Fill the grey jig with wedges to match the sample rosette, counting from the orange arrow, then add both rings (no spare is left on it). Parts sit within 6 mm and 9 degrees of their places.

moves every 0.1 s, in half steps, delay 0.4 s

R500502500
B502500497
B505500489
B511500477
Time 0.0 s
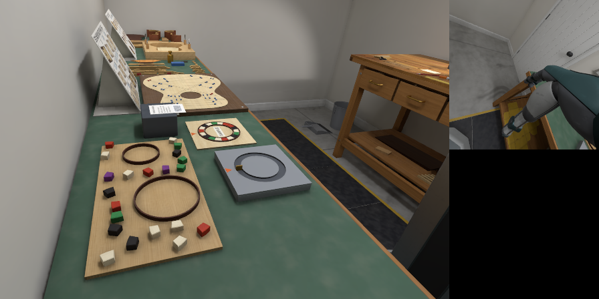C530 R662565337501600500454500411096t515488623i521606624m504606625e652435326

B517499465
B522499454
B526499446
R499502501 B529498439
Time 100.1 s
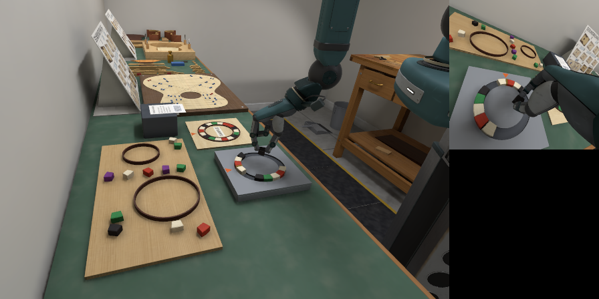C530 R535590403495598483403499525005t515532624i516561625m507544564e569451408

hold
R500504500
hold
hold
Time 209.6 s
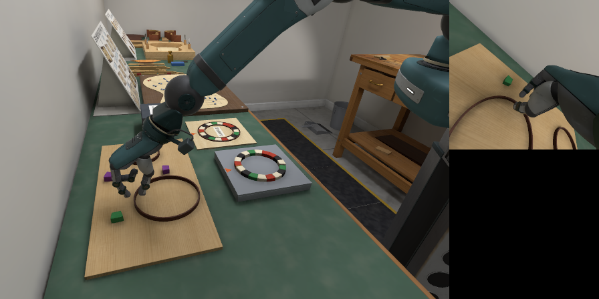C530 R458597360500600501403500475006t515532624i516562626m506543574e553491387

R501510501t500506500i500495500
R500506500
Ri500494500
Rt500505500i501494500
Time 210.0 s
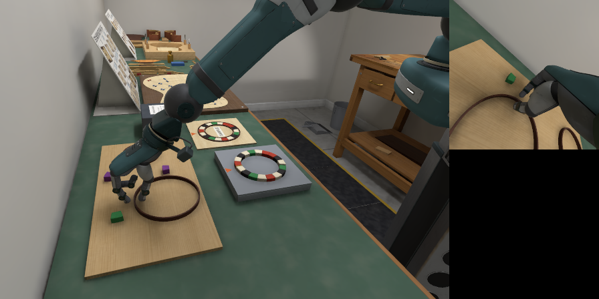C530 R458601360500600501403500475006t515532624i516562626m506543574e553495387

Rt500504500i501494500
Rt500504500i501494499
Rt500502499
Rt500507497i501492497m500500498
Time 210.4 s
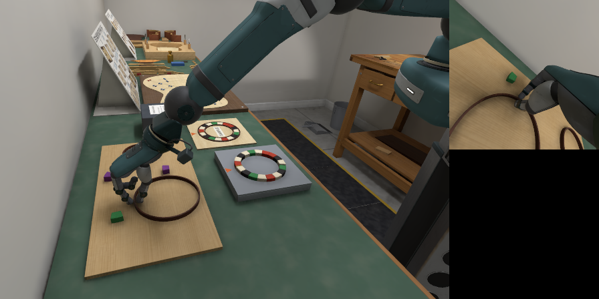C530 R458602360500600501403500475000t515538624i516557626m506543574e553496387

Rt501513495i502488495m500500497
Rt501514495i502487495m500500497
Rm500500497
Rt502513495m500500497
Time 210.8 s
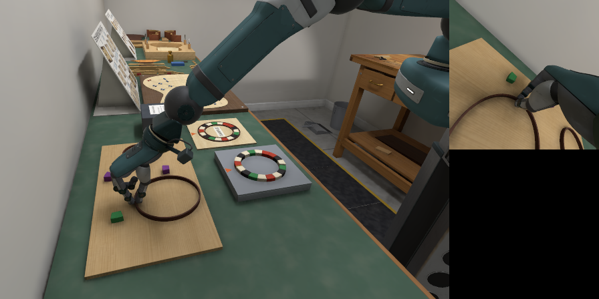C530 R458602360500600501403500475000t515539625i517554626m506543574e553496387

R500500500m500500497
R500492500m500500497
R501480501
R504464501m500500497
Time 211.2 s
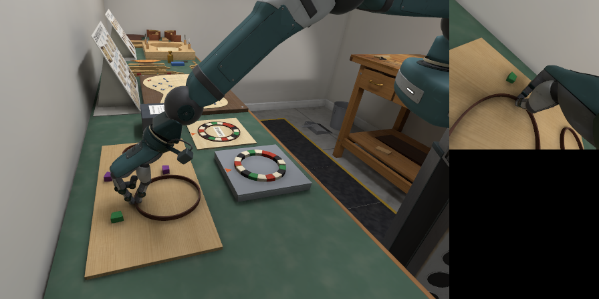C530 R458602360500600501403500475000t515540624i516553626m506543570e553496387

R507452504
R527450518m500500497
R549456533500502503500
R567470542499504504500
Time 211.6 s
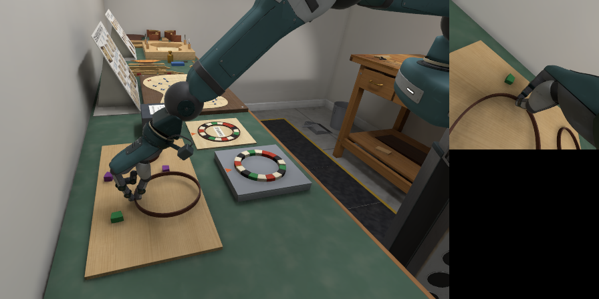C530 R458599360500600501403500475000t515541624i516553626m506544567e553493387

R579486548497506503500m500501498
R583496552499508501500
R583502555499508501500
R585504556500506503500
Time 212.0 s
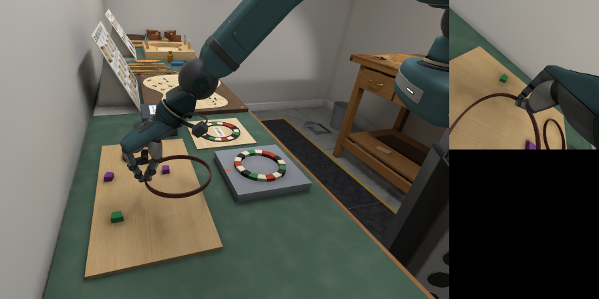C530 R465588365498600501403498476000t515541624i516553626m506544564e556479388

R585504556500508503500
R585502553500508503500
R583502552500508503500
R578504552499510501500
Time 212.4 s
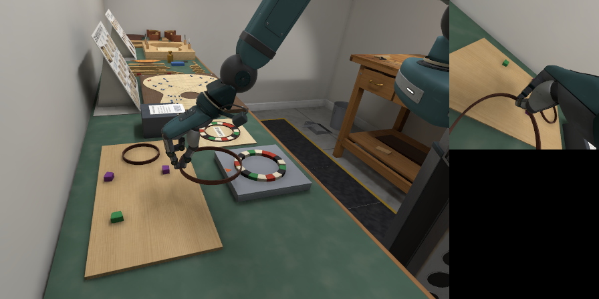C530 R483587376495600500402495482000t515541624i516553626m506545563e561465393

R569506547499510501500
R559506540500508503500
R547506531501506501500
R533508523500504500500
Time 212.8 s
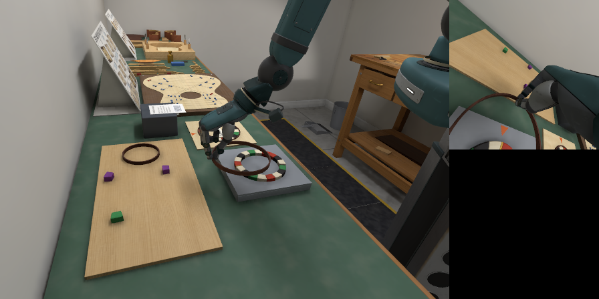C530 R502587387492600500401492488000t515541624i516553626m506545562e566456398

R520512514
hold
hold
R500502503500500500500
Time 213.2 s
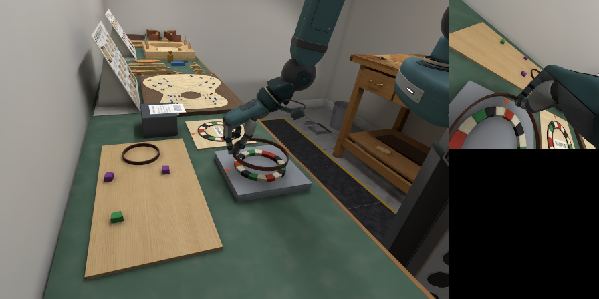C530 R513588395490599500401490493000t515541624i516553626m506545562e568453402

hold
R501502501499500501500
R504506504496504513500
R506508508495506523500
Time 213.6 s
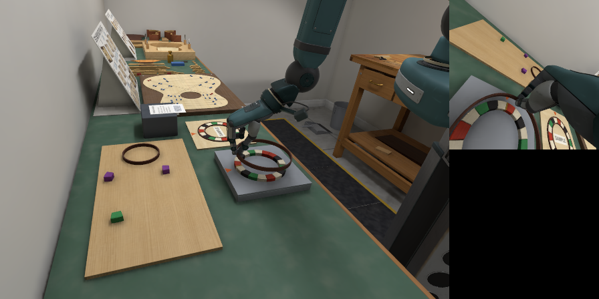C530 R515589396490599500401490494000t515541624i516553626m506545562e567454403

R506512508496504518500
R502514504
R500514500
R497510500
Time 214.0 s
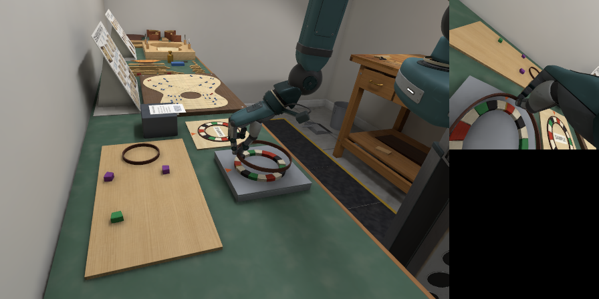C530 R515589397484599499401484496000t515541624i516553626m506545562e566455403

R494508500
R493508499500500497500
R493512499501498493500
R494516497503498489500
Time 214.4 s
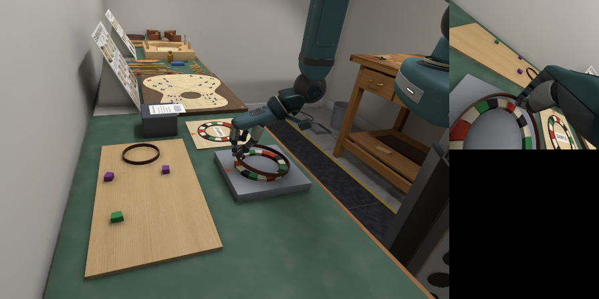C530 R515591397478598498402478498000t515541624i516553626m506545562e564459403

R496516499503498489500
R497514500501500490500
R500510500501500493500
hold
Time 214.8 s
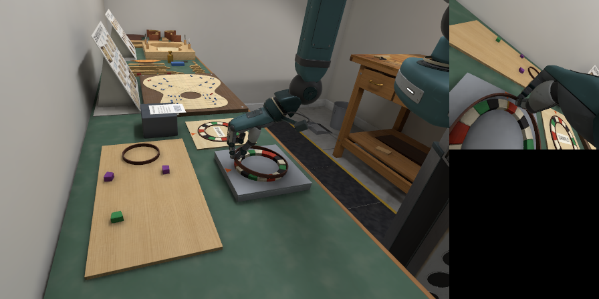C530 R514593397481598498402481497000t515541624i516553626m506545562e563460403

R500500500500500500500
hold
Rt502509497i502490496
Rt501503499i501497499
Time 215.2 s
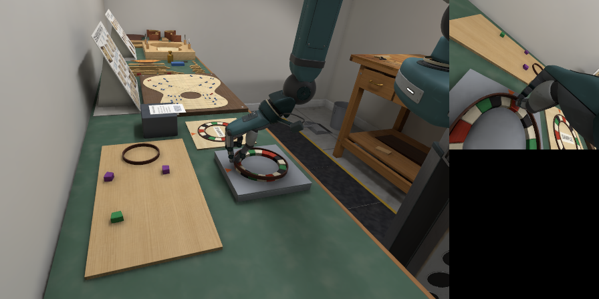C530 R514596397488599499401488496000t515541624i516553626m506545562e563461403

Rt500499500i500501500
R500504500t499497500i499503500
Rt500495500i499505500
Rt500494500i499506499m500499505
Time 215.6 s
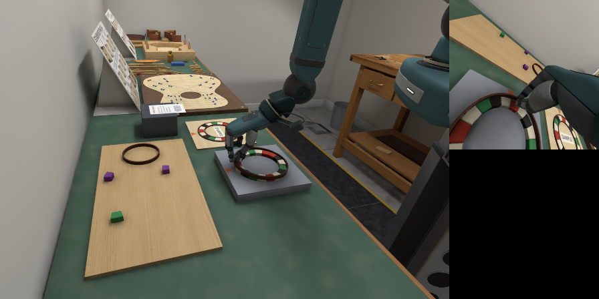C530 R514595397488599499401488496000t515540624i517553626m506545562e563460403

R500502500t500493500
Rt500494501i500502500m500499508
Rt500495501
R500502500t500496501m500501504
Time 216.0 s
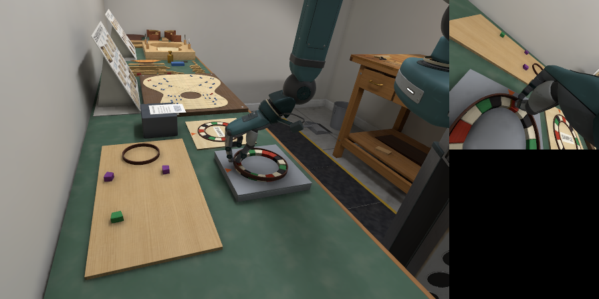C530 R514596397488599499401488496000t515537624i516557626m506545563e563461403

R500502500m500500502
Rm500500502
Rm500500502
Rm500500502
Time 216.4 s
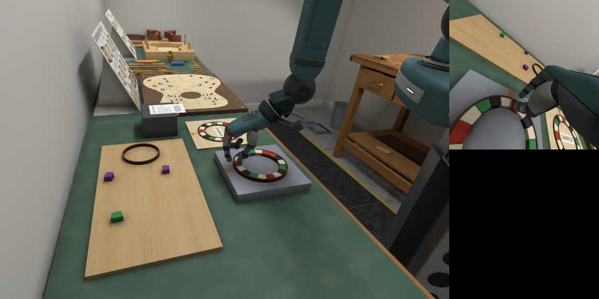C530 R514595397488599499401488496005t515532624i516560626m506543571e563460403

hold
R500500500t500497500i499502500
R496486502
R487472505497502500500t501500500
R458474512493510499500t500503500i500501500
R420484520490516499500
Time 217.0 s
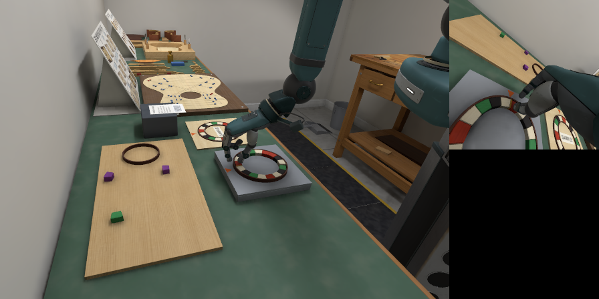C530 R514595397488599499401488496006t515531624i516560625m506543574e563460403

R392494526487520496500t500502500
R378500532484524496500
R374500537484524499500
R372500535484524499500
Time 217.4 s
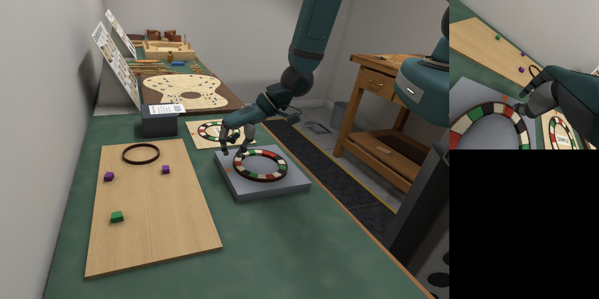C530 R510591398488599497401488500008t515530624i515561625m506543574e565457404

R372502535484524499500
R372502535484524499500
R372504535483524500500
R376506537484522502500
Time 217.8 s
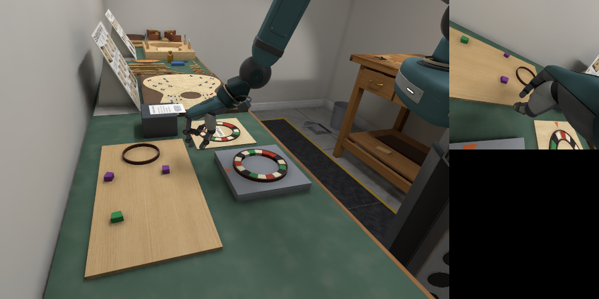C530 R485590404489599489402491517006t515532624i516562625m506543574e561464408

R392516532487518502500
R411526526490514502500
R445534517493510502500
R476536510
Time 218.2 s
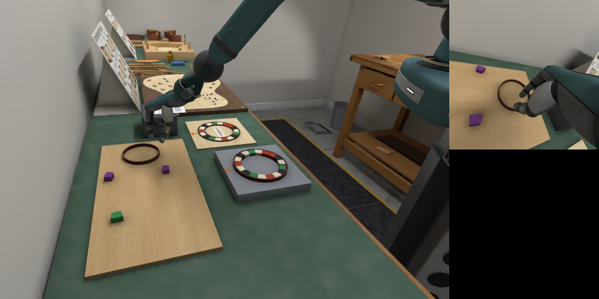C530 R453590411488597477407498537006t515532624i516562625m506543574e552486412

R493524504
hold
hold
hold
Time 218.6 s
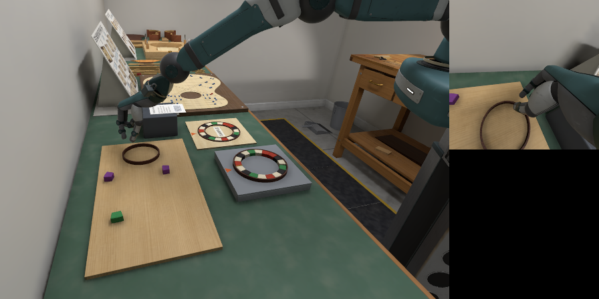C530 R438594415487595472411501545006t515532624i516562625m506543574e550504413

R500512500
R500522500
R500524497
R499520499
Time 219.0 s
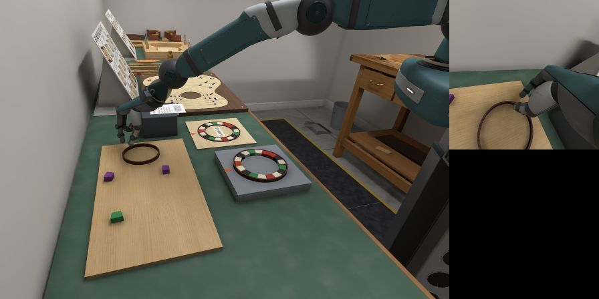C530 R437597415486595472411500546006t515532624i516562625m506543574e550508413

R500514500499502501500
R501510501t500505500i500495500
R500506500500500500500
Rt500505500i501495500
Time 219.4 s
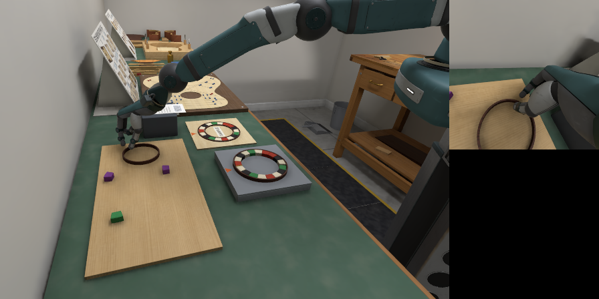C530 R437600415486595472411500546006t515532624i516562625m506543574e550512413

Rt500505500i501494500
Rt500505500i501495500
Rt500505500i501494500
Rt500502499i500497499
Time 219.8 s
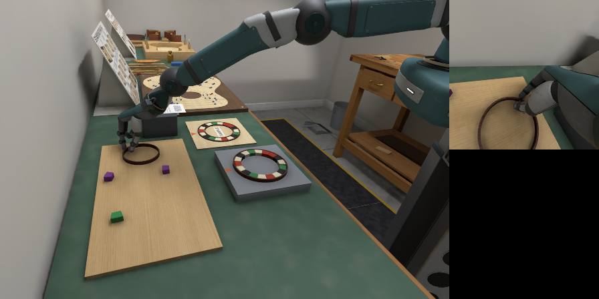C530 R437602415485595472411500546000t515535625i516558626m506543574e550514413

Rt500506497i501493497m500500499
R500502500t501511495i502489495m500500497
R500492500t502516494i502489495
R501478501i502491496m500500497
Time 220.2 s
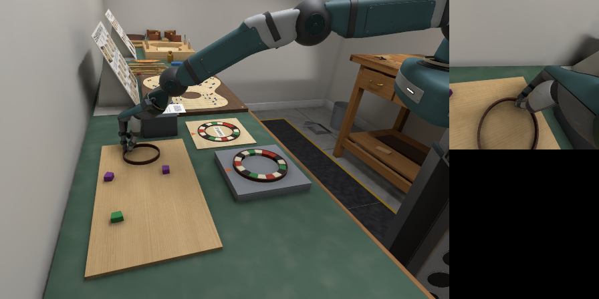C530 R437602415485595472411500546000t515539625i517554626m506543574e550514413

R504460501t502515495i501492496m500500497
R511448500i501492496m500500497
R535450495
R565458490501498501500i501493497m500500497
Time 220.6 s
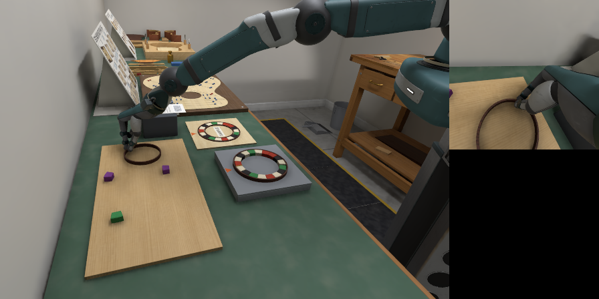C530 R437601415485595472411500546000t515537625i517549625m506544572e550511413

R587472487
R600488485501498501500
R603498482500498503500m500500497
R603502482501498501500
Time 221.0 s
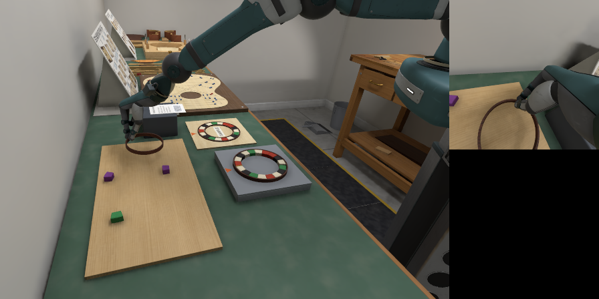C530 R441591415485595472411500546000t515537625i517549625m506544569e550497413

R604504484501496501500
R604504484501496501500t503516495i501493497m500501498
R603504482501498501500
R603504482500498503500
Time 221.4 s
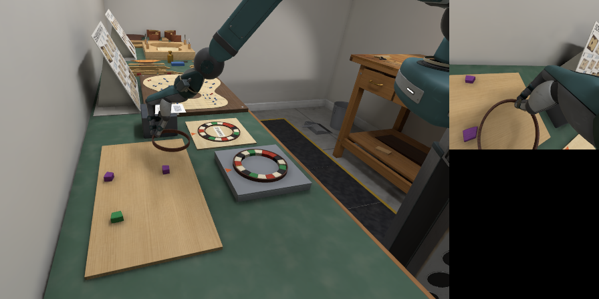C530 R461587412482595472411496545000t515537625i517549625m506544566e556474412

R603504482501496501500
R601504481501496501500
R597506482
R590508484501498501500
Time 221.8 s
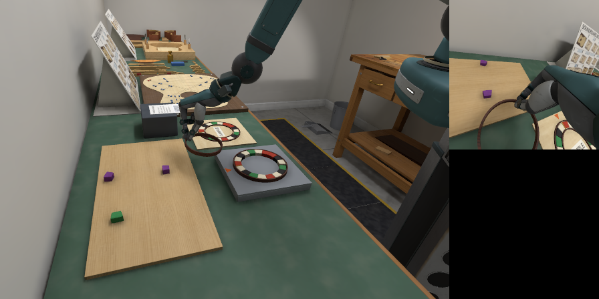C530 R483587409481594473410494543000t515537625i517549625m506544563e561463411

R575508486501496501500
R559510490
R539514493
R522516494499500501500
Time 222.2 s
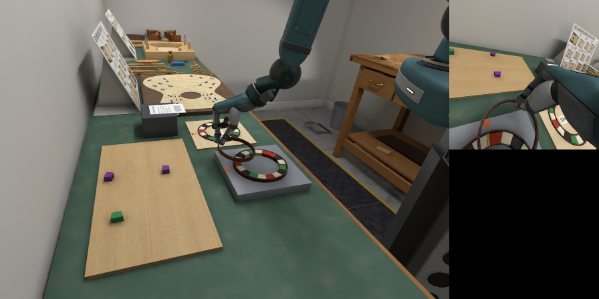C530 R505587406479594474409492541000t515537625i517549625m506545563e565456410

R510512496
hold
hold
hold
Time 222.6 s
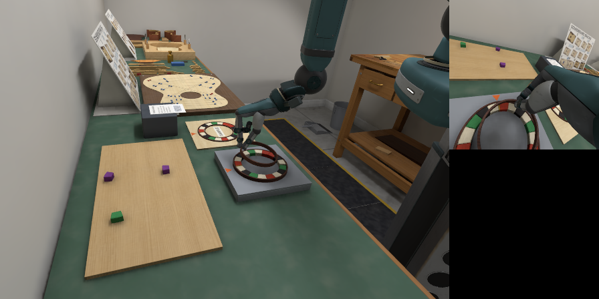C530 R518589404479594474409490539000t515537625i517549625m506545563e566456409

R496508502499502499500
R493514502496504499500t504516494i501494497
R496516502
R499516501
R500512500
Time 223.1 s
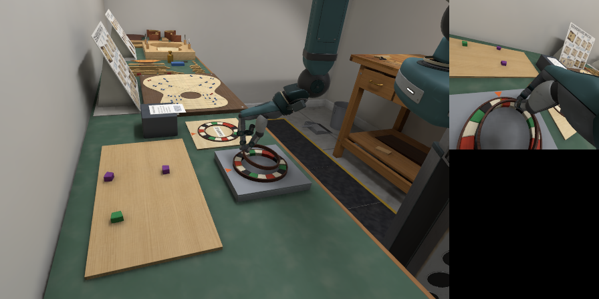C530 R520590403478594473409490540000t515537625i517549625m506545563e565457409

R503510500
R504508498499500499500
R506506500
R503506500498502496500
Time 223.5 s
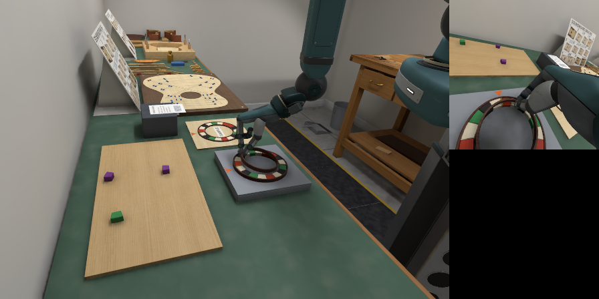C530 R519593403478594472409491541000t516537625i517550625m506545563e563460409

R501508501498502493500
R499508501498502493500
R497508503498502493500
hold
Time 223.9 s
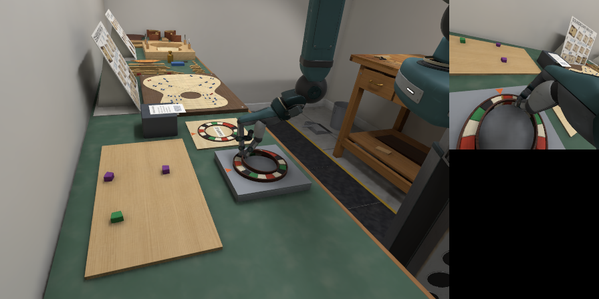C530 R520594403479594472409492542000t516537625i517550625m506545563e562461409

hold
R500502500
hold
Rt503512496i501495498
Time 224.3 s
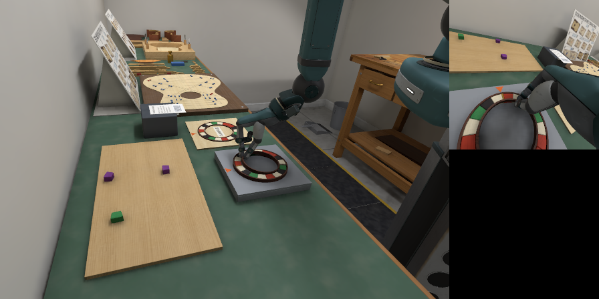C530 R520595403483594471410497543000t516537625i517550625m506545563e562461409

Rt501504499i500498500
Rt500499500i500501500
Rt500497500i499503501
Rt500496499i499505501
Rt500492499i498516500m500499505
Rm500498507
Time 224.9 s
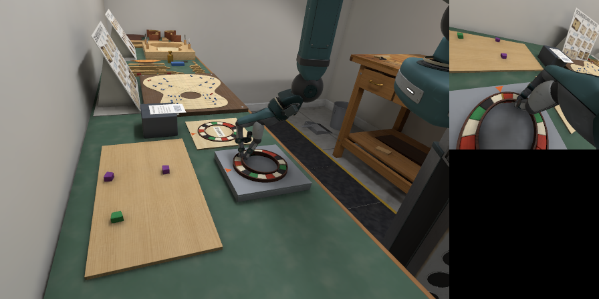C530 R519596403484594471410498543000t515536625i517550625m506545563e562461409

Rt500498500i499509499m500498508
Rt500503500i500501500m500498504
Rm500500502
Rt500503500m500500502
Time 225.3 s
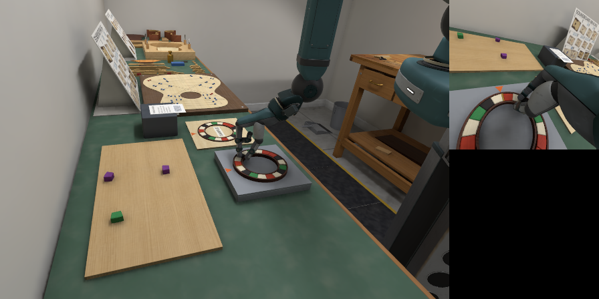C530 R519596403484594471410498543005t515530624i516557626m506544565e562461409

hold
hold
Rm500501501
Rm500501501
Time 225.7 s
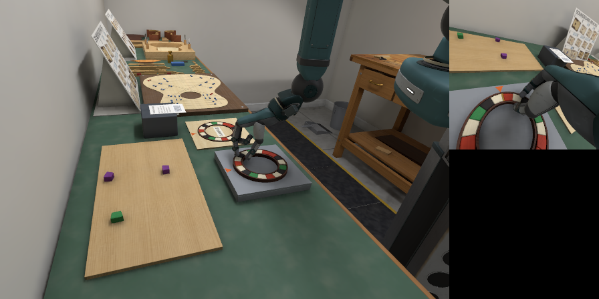C530 R519596403484594471410498543005t515532624i516562626m507542572e563461409

R500500500m500501501
Rm500501501
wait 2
R500486500
R500464500
R503440497501498499500
R503420489504494498500t500494500i500506500
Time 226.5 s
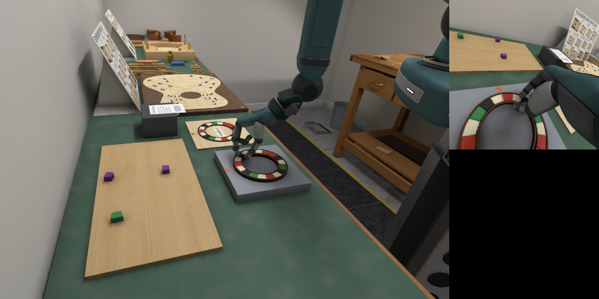C530 R519595403483594471410498543005t515532624i516561626m507543574e563460409

R506410462507482498500t500482500i500518500
R513414432511470497500t500478500i500522500
R519440402517456497500
R523472381520446497500
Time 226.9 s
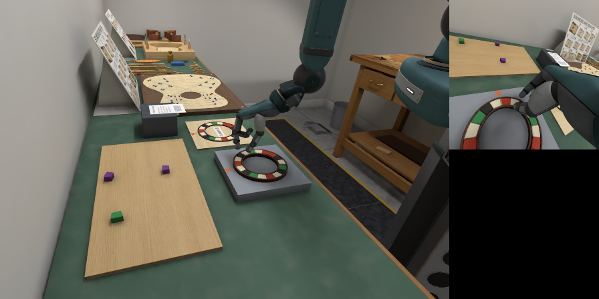C530 R519588403484594471410498543005t515532624i516561626m507544574e568453409

R524492371520442497500
R527500365518442498500
R528502364518442501500
R528504366518442501500
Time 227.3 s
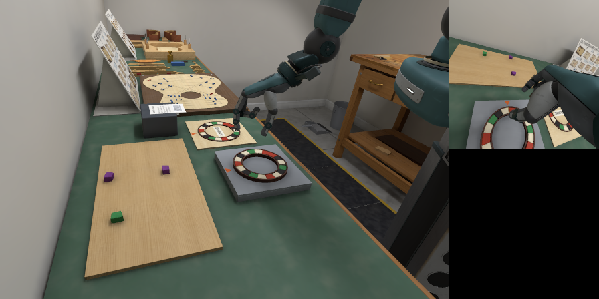C530 R522570391491597477403496522035t515512624i515582626m507544574e583438402

R527504379516450501500
R525502396513458501500
R518502423510468501500
R514504447506480503500
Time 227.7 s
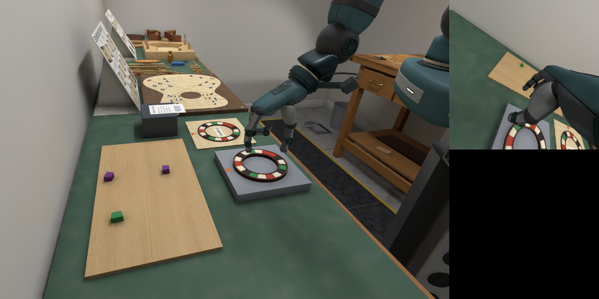C530 R529569361499600492403497474040t515509624i516584626m507544574e588437387

R509504470501490501500
hold
hold
hold
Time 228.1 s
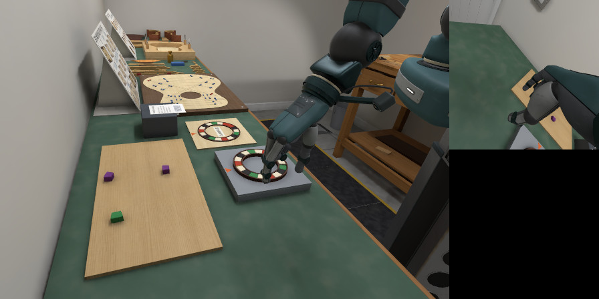C530 R532569345499600501414500450040t515509624i516584626m507544574e590438381

hold
hold
hold
hold
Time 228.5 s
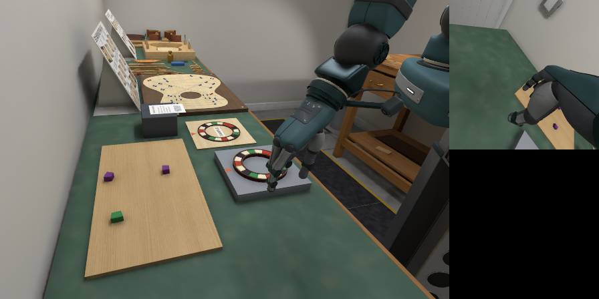C530 R533569341499600502416500446040t515509624i516584626m507544574e590438379

hold
hold
hold
hold
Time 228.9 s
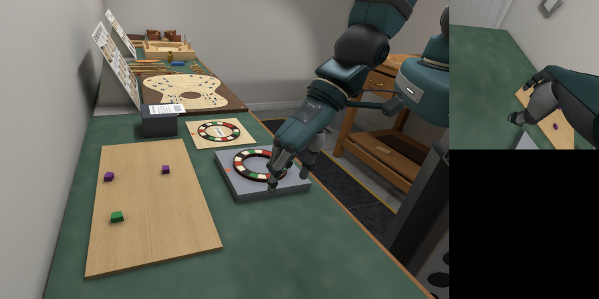C530 R533569341499600502416500446040t515509624i516584626m507544574e590438379

hold
hold
hold
hold
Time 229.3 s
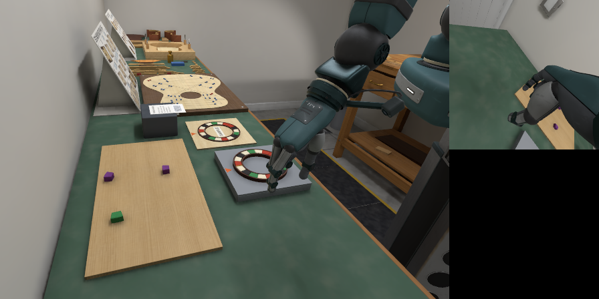C530 R533569341499600502416500446040t515509624i516584626m507544574e590438379

done
